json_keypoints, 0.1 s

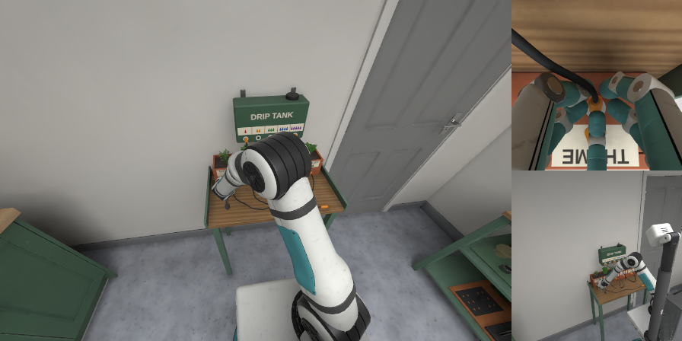R 658 243 50, 73 0 -68, 55 59 59, 21, tips 0 -18 147, 17 -6 147, 11 15 147, -12 16 148, -16 -5 147. Base. Camera 24 177 732, 72 -10 -68, -14 -99 0
{"arm": {"points": [570.5, 242.8, 131.7, 646.8, 230.9, 37.6, 669.7, 255.4, 62.1], "thumb": [0.0, -17.8, 147.3], "index": [17.0, -5.6, 146.9], "middle": [10.8, 14.7, 146.7], "ring": [-11.6, 16.5, 147.6], "little": [-16.2, -5.1, 147.2]}, "base": [0.0, 0.0, 0.000]}

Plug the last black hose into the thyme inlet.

{"arm": {"points": [570.8, 242.8, 131.0, 648.8, 232.9, 38.6, 668.1, 253.5, 59.3], "thumb": [0.0, -11.2, 146.3], "index": [12.0, -3.6, 146.9], "middle": [7.8, 10.7, 146.8], "ring": [-12.0, 16.7, 146.0], "little": [-10.2, -3.0, 146.2]}}
